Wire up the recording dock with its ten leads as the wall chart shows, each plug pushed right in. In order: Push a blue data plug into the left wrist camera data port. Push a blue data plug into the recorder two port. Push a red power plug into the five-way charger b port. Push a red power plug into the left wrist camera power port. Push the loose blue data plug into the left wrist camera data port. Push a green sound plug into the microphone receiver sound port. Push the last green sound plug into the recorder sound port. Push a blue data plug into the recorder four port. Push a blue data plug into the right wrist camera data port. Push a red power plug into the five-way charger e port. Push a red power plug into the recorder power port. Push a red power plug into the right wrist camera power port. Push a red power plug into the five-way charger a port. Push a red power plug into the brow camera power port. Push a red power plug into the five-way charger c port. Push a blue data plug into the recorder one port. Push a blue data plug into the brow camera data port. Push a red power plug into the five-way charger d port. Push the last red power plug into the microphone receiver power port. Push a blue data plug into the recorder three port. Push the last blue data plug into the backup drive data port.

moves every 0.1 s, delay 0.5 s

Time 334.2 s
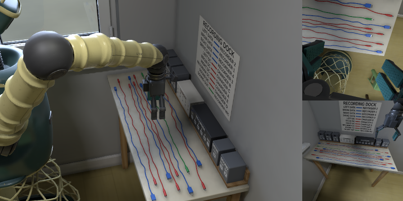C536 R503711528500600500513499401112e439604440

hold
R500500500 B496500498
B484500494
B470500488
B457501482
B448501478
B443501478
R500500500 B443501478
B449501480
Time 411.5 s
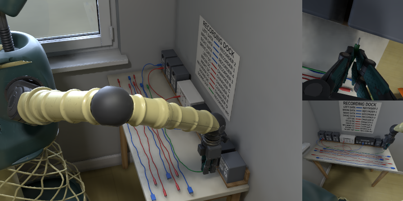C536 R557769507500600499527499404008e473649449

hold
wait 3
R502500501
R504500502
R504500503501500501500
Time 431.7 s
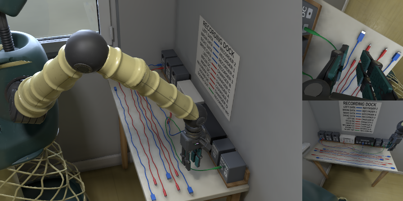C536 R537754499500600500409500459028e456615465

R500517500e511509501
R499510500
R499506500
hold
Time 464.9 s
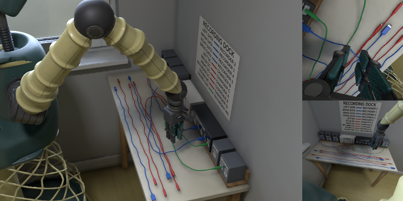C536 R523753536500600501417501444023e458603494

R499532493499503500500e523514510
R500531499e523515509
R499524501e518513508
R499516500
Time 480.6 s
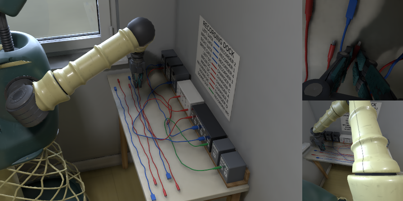C536 R479780680499600500596501527013e489655582

R499502500500500501494
R499502500
hold
hold
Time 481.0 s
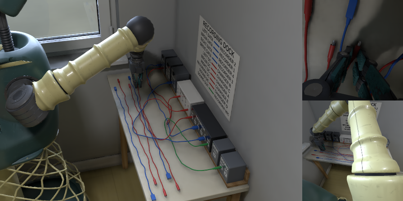C536 R479781680500600499596500527013e488655582

hold
hold
R499492500e501497495
R499480500500501500500e500491492
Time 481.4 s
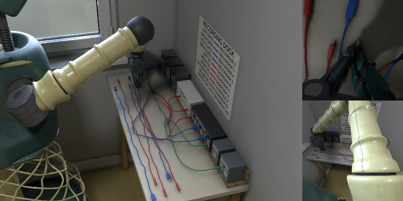C536 R479781680500600499596500527008e488655582

R500465500500505500500e496480489
R500456500500509500500e492474488
R502457499500513500500e492474487
R506463496500516500500
R510473494500518500500
R511483493500518501500
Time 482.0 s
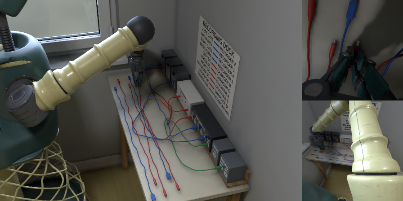C536 R479777680500600499596500526008e488653581

R513490492500518501500
R514494491499518500500e498492493
R514496490499518500500
R514499490500518500500
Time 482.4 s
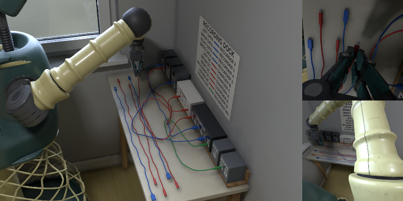C536 R480759679500600500600500508008e485642575

R514500490500518500500
R514500490500518500500
R515499490500518500500e498495495
R515500490499518500500e499496495
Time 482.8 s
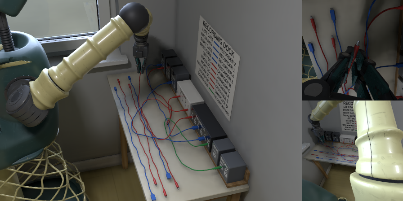C536 R486754676500600500598500481008e483637572

R514500490499518500500e498495497
R514500491500518499500e497494497
R514500491500518499500
R514499490500518500500
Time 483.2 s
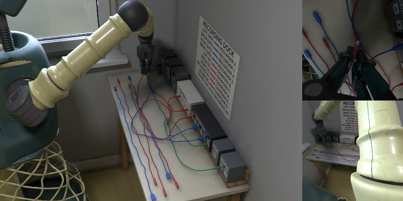C536 R492754672500600500589500455008e482634570

R515500489500518500500
R515501490500518500500
R515504490500517500500
R516508490500517500500
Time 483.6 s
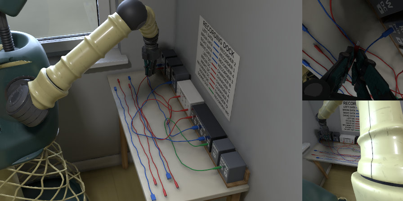C536 R498754667500600500574500433008e481632568

R515515490500516500500e504505501
R514522490499513500500e506510503
R512528492500508500500e507513506
R509528495500505500500e507514507
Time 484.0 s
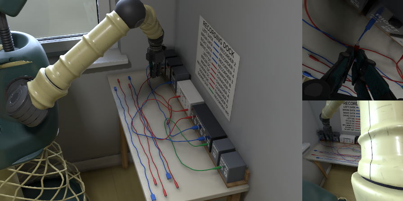C536 R505754663500600500553500415008e480629567

R508520498e506512505
R509511499500501499500e505509503
R508504500e503505501
R505501501
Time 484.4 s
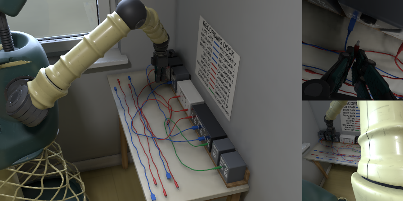C536 R511760659500600500532500405008e481631567

hold
hold
hold
R501499500
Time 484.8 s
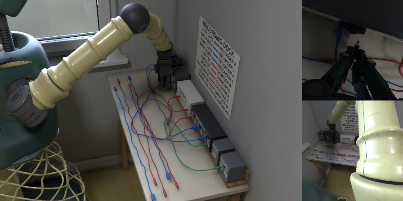C536 R516769657500600500527500404008e484637569

R503499501
R505500501
R505500501
R505500501
R505500502
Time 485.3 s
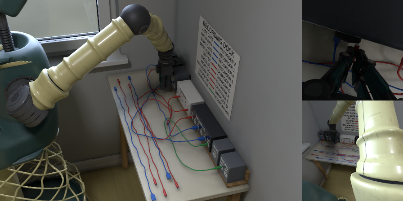C536 R517769657500600500527500404008e484637569

R505500502
R505500502
R506500502
R507500502
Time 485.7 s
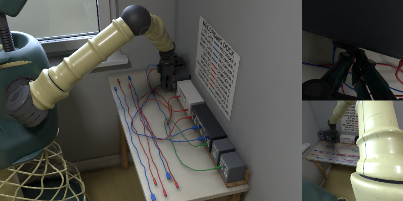C536 R519769658500600500527500404008e485638570

R507500502500500500500
R508500502
R509500503
R510501503
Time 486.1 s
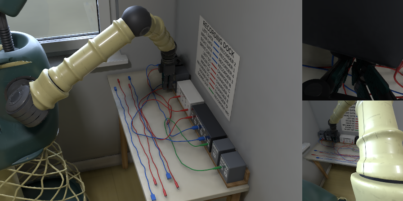C536 R521769658500600500527500404008e486639570

R508500502
hold
hold
R504500501
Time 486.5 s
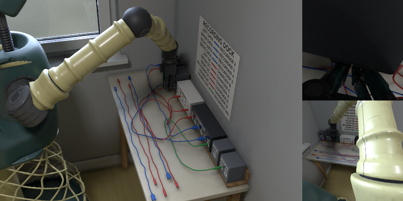C536 R522769659499600499527499404008e486641570

R500500500501500498510
hold
hold
R499499500
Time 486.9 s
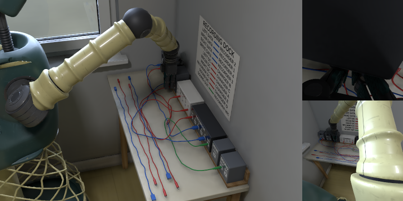C536 R523769659498600499527499404008e487641570

R498497500
R497488500
R495476498500500500504e496487491
R493467495500501500500e493480486
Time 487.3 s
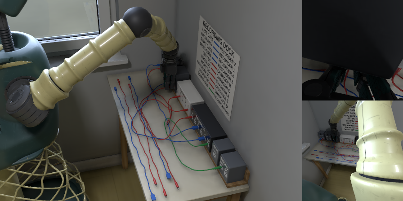C536 R523769659500600500527500404019e486640570

R492465490500502500500e491477483
R495475474500507500500
R499487457500512501500
R502495447500515501500
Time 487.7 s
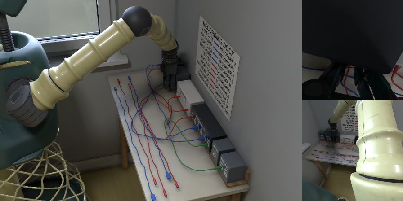C536 R522767659500600500527500404018e485639570

R503497445500516500500e494480465
R502499445499515500500
R502499446499515501500
R502499445499516501500
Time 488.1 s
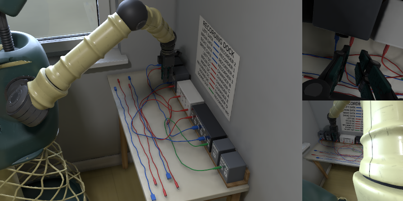C536 R519754653501600500522500402022e482629562

R502498445499516500500e490485467
R502498444499515500500
R503499445500515500500
R502499446499516500500
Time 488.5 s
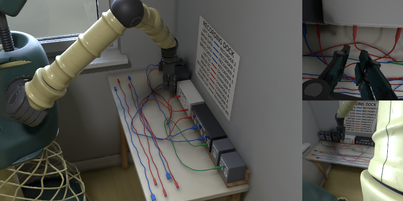C536 R520753630501600500500500400022e479619547

R501499445499516500500e488488471
R501499446499515500500e490491469
R502500445499515500500
R501500445499515500500
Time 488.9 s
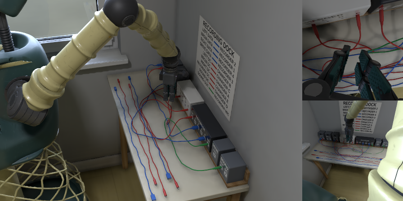C536 R521752606500600500476500403022e474613532

R500499446499515500500
R500499446499515500500e487494472
R500500445499516501500
R501501444499516500500
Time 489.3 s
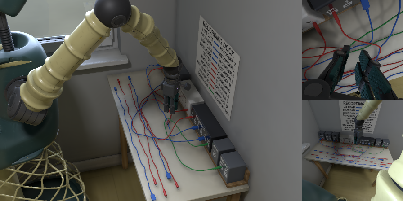C536 R522752582500600500454501411022e469608519

R500501445499515500500
R499500446499515500500e487497475
R500500445499515500500e487498474
R500500444499515500500e487498477
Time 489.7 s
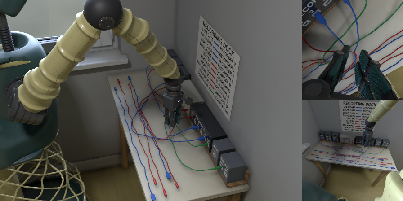C536 R522752559500600500435500424022e463604507

R500500446499515500500e488498480
R500503448499515500500e491500482
R500509452499514500500e497504485
R500519465499510500500e507508492
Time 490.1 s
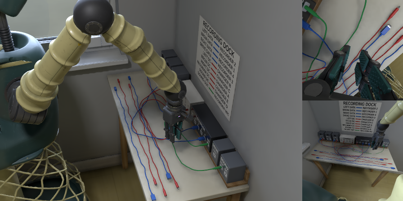C536 R522753535500600501419500441022e457603495

R501528480499505500500e517512500
R500533492499502500500e523515506
R500532498e524515509
R500525500e519512508
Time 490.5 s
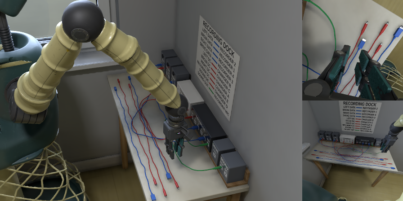C536 R522753512500600501408500461023e452603484

R500517500e514509506
R499510501e508505503
R499505501e505503502
R499502500e502501501
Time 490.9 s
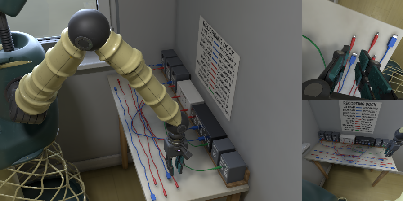C536 R522765501499600501405500470022e458608481

R500500500e500501500
Re500501500
hold
R500500500499500500491
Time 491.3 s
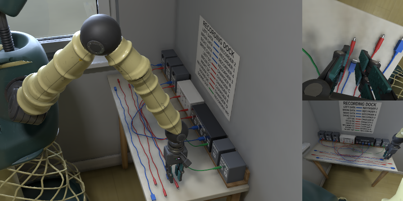C536 R522773501500600500405500470022e464612484

R502502498498501503500
R505504497498501507500
R507506495497500511500e515516495
R508507494496500512500
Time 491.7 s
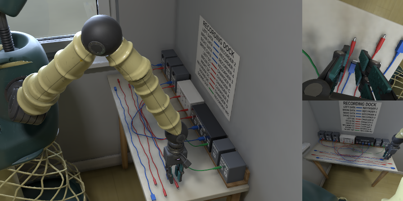C536 R522774501500600500405500470023e465612484

R506509496497501509500
R503510498498501505500
R502507500499500502500
R504505501
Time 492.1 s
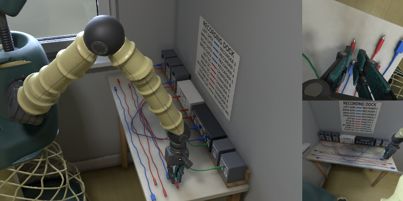C536 R523774500495600498404495471013e467614485

R508502502
R509501503500500499500
R504502505501500496500
R499501507503500492500
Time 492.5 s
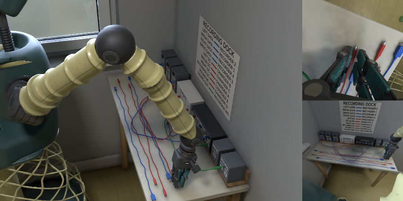C536 R526778498481598494406480472013e474621485

R496502508503500489500e491492496
R495503507503500490500e492492499
R496503505502499493500e495494502
R496502504502500495500
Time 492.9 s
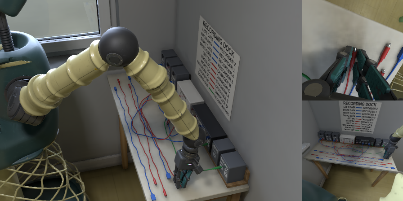C536 R529780499481598494406480472013e477623486

R497502503501500497500
R498502502500500498500
hold
R499502501500500500493
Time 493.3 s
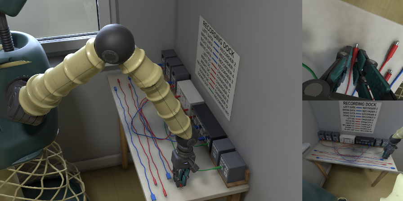C536 R528780501494600498404494471013e473620486

R500502501500500500486
hold
hold
hold
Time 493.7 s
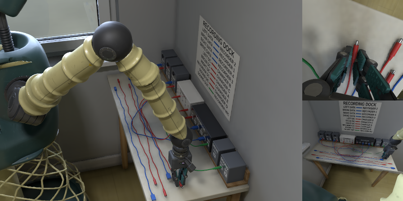C536 R527780502500600500404500471013e472618486

hold
R500491500500499500500
R500479500500498500500
R500463500500495500500
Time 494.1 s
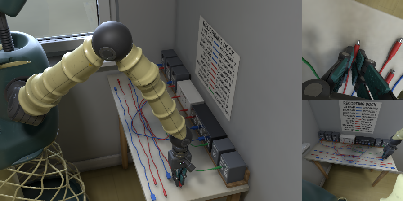C536 R527781502500600500404500471008e472618486

R499453502499491500500e468478486
R499451510499487500500
R498456521500484501500
R498470536500483501500
